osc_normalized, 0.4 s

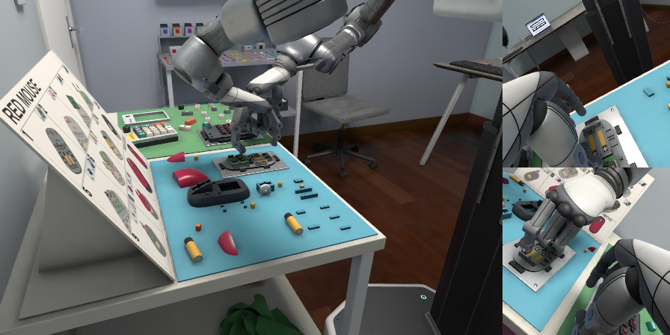R 478 -175 57, 11 13 -99, 85 50 15, 21, tips 15 25 122, 17 77 124, 7 47 81, -11 43 72. L 486 -48 46, -15 7 -99, 91 39 -11, 41, tips 13 -11 129, 16 -89 132, 6 -47 80, -11 -43 71. Base. Camera 494 720 363, 1 -90 -44, -100 -1 0

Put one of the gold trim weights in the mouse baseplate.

[-0.008, 0.003, 0.005, 0.000, 0.000, 0.000, 0.61, 0.000, 0.000, 0.000, 0.000, 0.000, 0.000, 0.000, 0.000, 0.000, 0.000, 0.000, 0.000, -0.162, 0.223, 0.305, 0.112, 0.021, -0.033, 0.63, 0.010, -0.067, -0.019, 0.009, 0.087, -0.024, 0.000, 0.000, 0.000, 0.000, 0.000, 0.000, 0.000, 0.000, 0.000]
